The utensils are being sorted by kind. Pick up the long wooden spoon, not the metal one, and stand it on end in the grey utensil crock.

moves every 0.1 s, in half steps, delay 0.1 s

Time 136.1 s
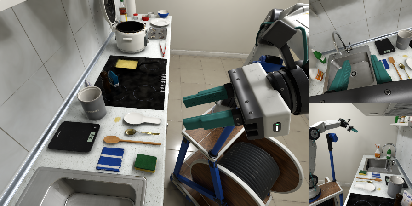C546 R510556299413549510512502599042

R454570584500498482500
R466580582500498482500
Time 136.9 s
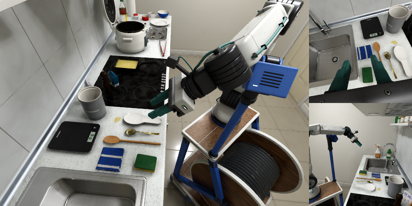C546 R498593331428570505508500600042

R496604558
R496604554
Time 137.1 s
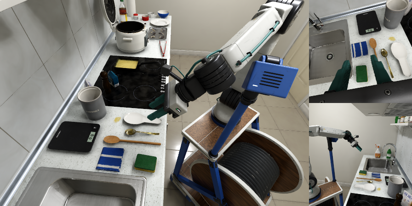C546 R498605338430572505507500600042

R496606552
R496610548
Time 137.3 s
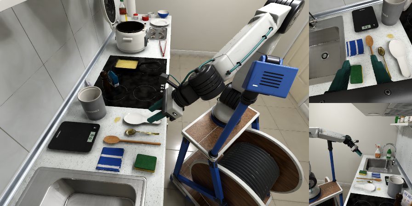C546 R497619346430572505507500600042

R496612542
R494612538
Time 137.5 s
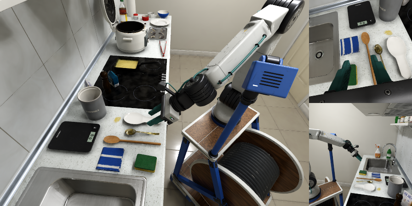C546 R496629349430572505507500600042

R490610532
R486610526
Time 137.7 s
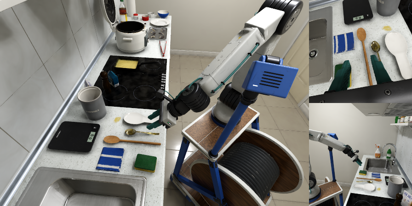C546 R495642353430572505507500600042

R486600518
R486584512
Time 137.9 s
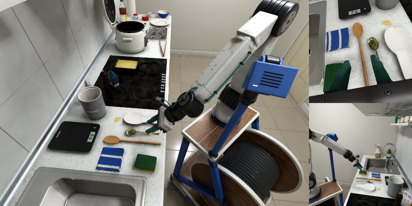C546 R494654356431572505507500600042

R488560506
R490538502
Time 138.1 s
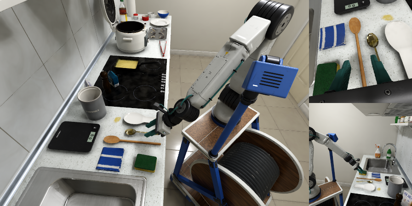C546 R492662357431572505507500600042

R494520502
hold
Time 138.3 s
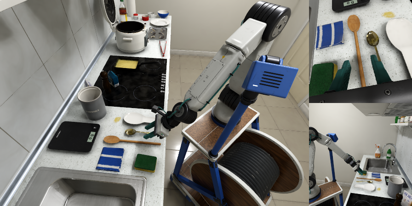C546 R491666357431572505507500600042

hold
hold
hold
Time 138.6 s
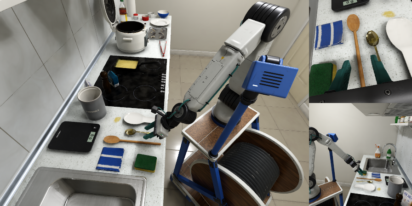C546 R491666357430572505507500600042

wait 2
R490500496
R478502494
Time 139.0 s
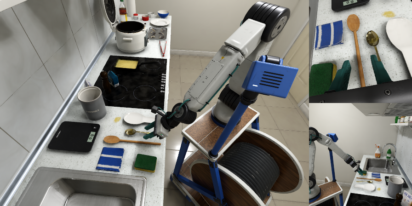C546 R491666357430572505507500600042

R468516492
R464532490500502500500
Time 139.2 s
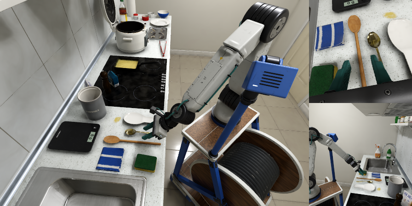C546 R489666356430572505507500600042

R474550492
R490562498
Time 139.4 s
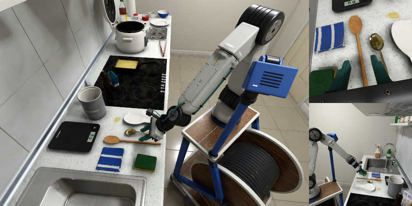C546 R485670355431572506508500600042

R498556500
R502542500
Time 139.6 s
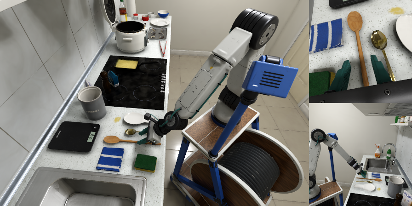C546 R483677355431572506508500600042

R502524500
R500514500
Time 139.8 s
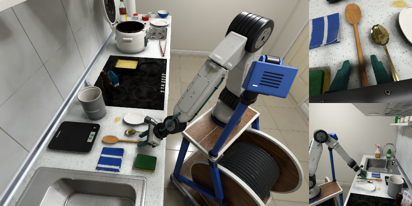C546 R483682355431572506508500600042

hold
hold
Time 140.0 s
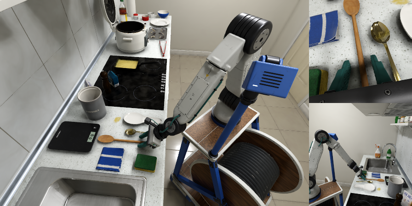C546 R483683355431572506508500600042

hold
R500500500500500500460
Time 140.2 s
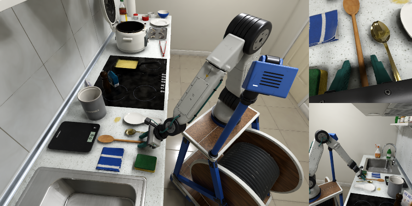C546 R483683355431572506508500600042

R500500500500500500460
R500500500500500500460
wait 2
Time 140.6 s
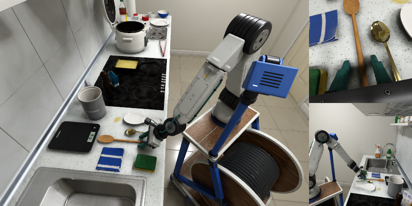C546 R483683355431572506508500600022

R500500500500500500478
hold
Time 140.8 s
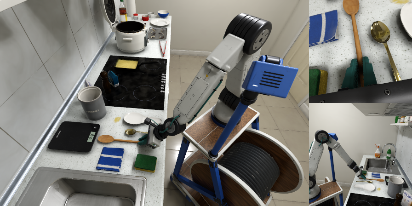C546 R483683355431572506508500600011

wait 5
R500484500
R500464500498502500500
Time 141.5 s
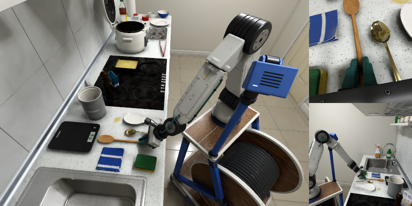C546 R483683355431572506508500600011

R502440500488512496500
R500422502476522492500
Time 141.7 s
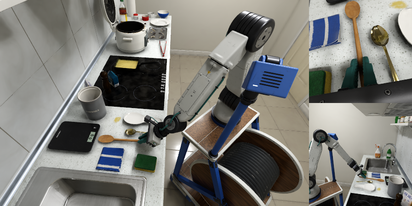C546 R483678355431572506510502599011

R498406502468528490500
R496400502466532490500
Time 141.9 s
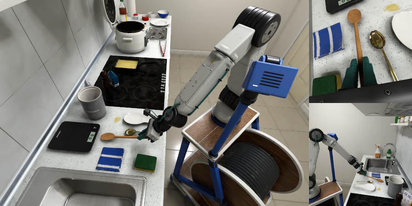C546 R483666355435576504523515596011

R494394506462534488500
R490390508460536488500
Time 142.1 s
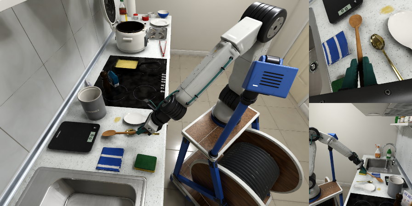C546 R483657356438578502533524591011

R486388508460536488500
R480388510460536488500
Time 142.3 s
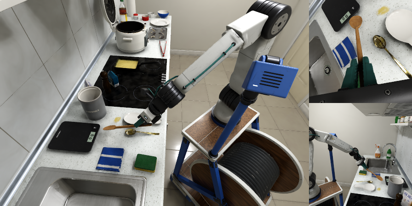C546 R481644357442581498546535581011

R474390516458538488500
R470392520458538488500
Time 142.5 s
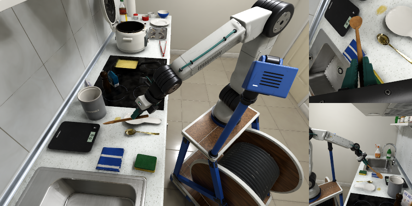C546 R478629359446584491562546563011

R464394526458536488500
R456396530458536488500
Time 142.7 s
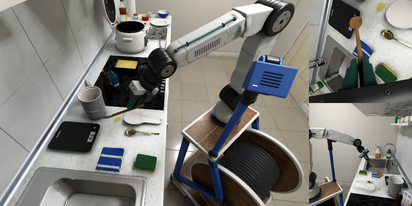C546 R475620360448584487570551551011

R446404536460538488500
R438410542460538488500
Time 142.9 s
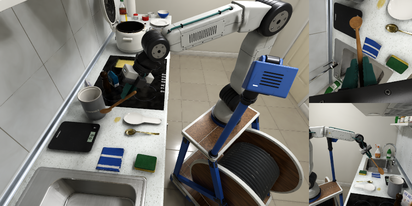C546 R470608364450584480578554531011

R430420548460536488500
R424430554460536490500
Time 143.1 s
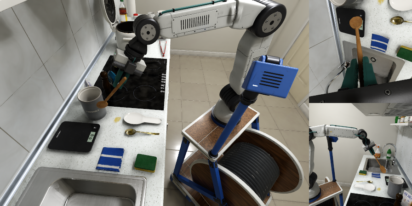C546 R461596370452583473585552506011

R418444558460538490500
R414454562458538488500
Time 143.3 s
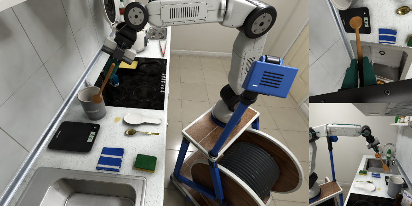C546 R454591375451581469587549491011

R408468563458536488500
R408478565460536490500
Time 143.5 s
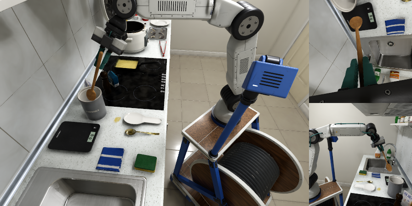C546 R444587382451578463587541471011

R420490558466532492500
R434496548472526492500
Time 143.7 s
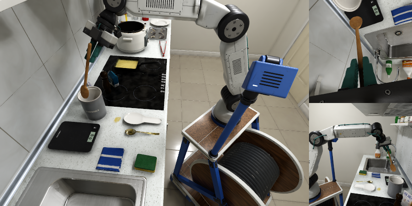C546 R434585389449575458583532454011

R452498534480520494500
R470502522488512498500
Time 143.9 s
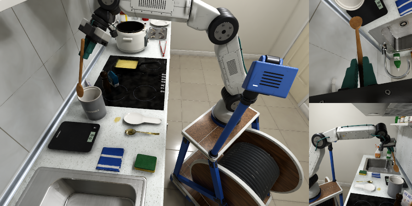C546 R427584394447572455580524444011

R488500510494506500500
R496500502
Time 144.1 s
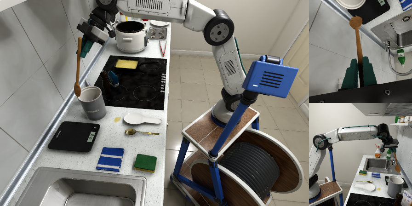C546 R425585396446571455578521441011

hold
hold
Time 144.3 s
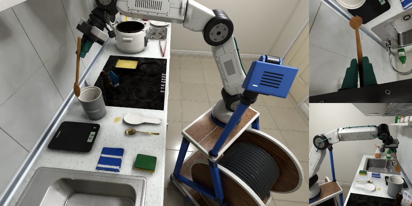C546 R425585396446571455577521440011

R506496510500502498500
R512494526498504496500
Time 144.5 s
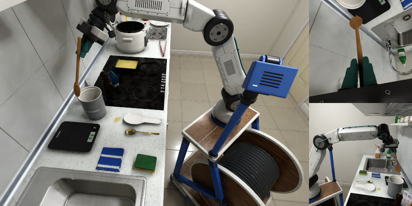C546 R425585396446571455577521440011

R522490548496506494500
R526494560496510490500
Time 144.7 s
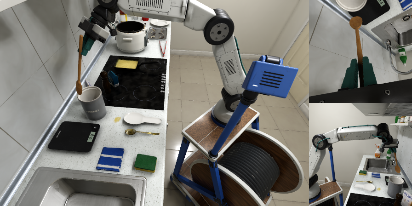C546 R426584400446572455576519438011

R520524552496512488500
R506560536496512488500
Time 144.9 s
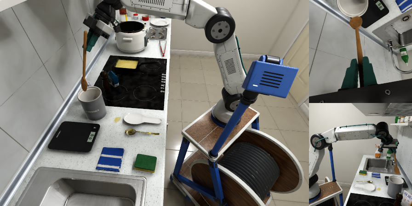C546 R429584407447573456574515435011

R494578520496512488500
R488584510498512488500
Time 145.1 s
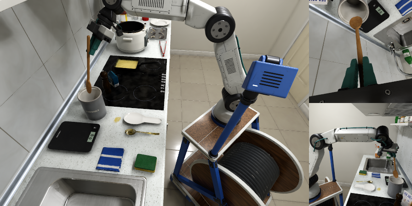C546 R429592410449575457572510431011

R484588506496512488500
R486588506496512488500
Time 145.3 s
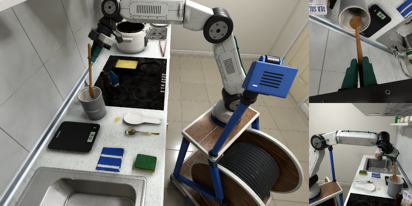C546 R427604411451577459568505427011

R490586506498510490500
R496580504498506494500
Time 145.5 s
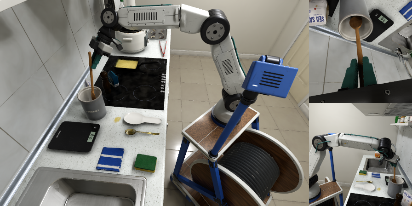C546 R426611411452578460566502425011

R500570506
R502556504
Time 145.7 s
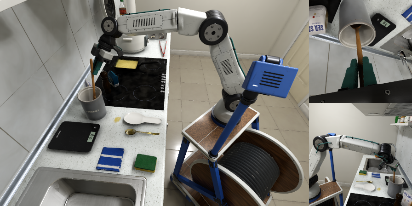C546 R426622412453579460565500424011

R504540502
R504530500
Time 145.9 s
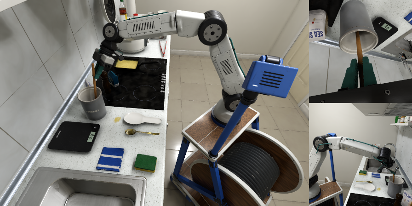C546 R426627412453579460565500424011

R502518502
R500512500
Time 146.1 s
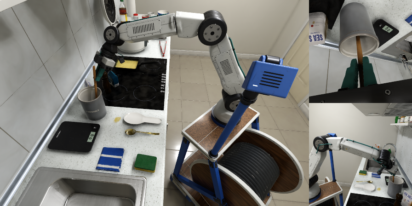C546 R426629412453579460565500424011

hold
hold
